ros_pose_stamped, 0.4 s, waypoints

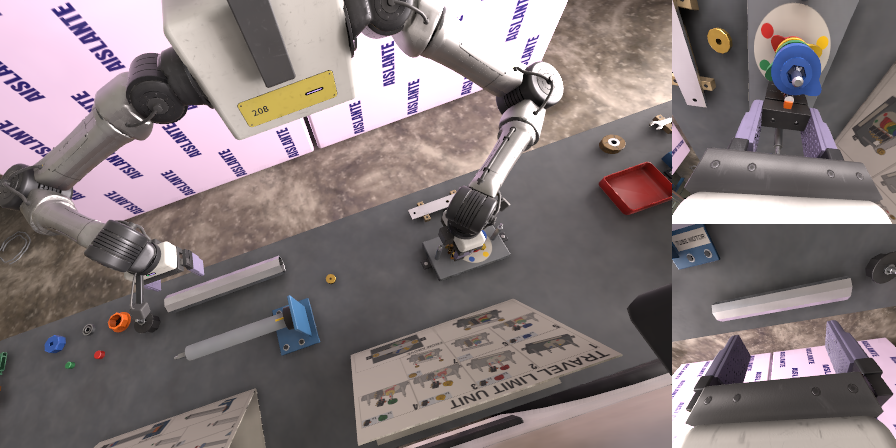R 315 -371 223, 0 0 -100, 0 -100 0, 94. L 419 264 91, 0 0 -100, 100 0 0, 48. Base. Camera 659 24 851, -46 -3 -89, 28 94 -18
right_pose: {position: {x: 0.3154, y: -0.3707, z: 0.2226}, orientation: {x: 1.000, y: 0.000, z: 0.000, w: 0.000}}
right_gripper: {position: 0.0940}
left_pose: {position: {x: 0.4187, y: 0.2645, z: 0.0910}, orientation: {x: -0.707, y: -0.707, z: 0.000, w: 0.003}}
left_gripper: {position: 0.0483}
base: {forward: 0.0000, left: 0.0000, turn_left: 0.000}

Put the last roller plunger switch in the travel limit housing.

right_pose: {position: {x: 0.3155, y: -0.3709, z: 0.2227}, orientation: {x: 1.000, y: 0.000, z: 0.000, w: 0.000}}
left_pose: {position: {x: 0.4187, y: 0.2645, z: 0.0890}, orientation: {x: -0.708, y: -0.707, z: 0.000, w: 0.002}}
left_gripper: {position: 0.0633}
base: {forward: -0.0001, left: -0.0002, turn_left: 0.000}
